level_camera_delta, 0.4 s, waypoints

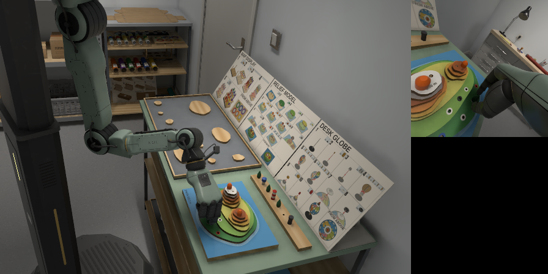R 81 845 848, 2 100 -5, 45 -5 -89, 12, tips 20 35 149, 21 78 150, 8 53 81, -14 50 72. Base. Camera 904, 5 54 84, 100 -8 0

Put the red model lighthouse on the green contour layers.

R534452520500494500499i500500500m499500508r500498507 B500500500
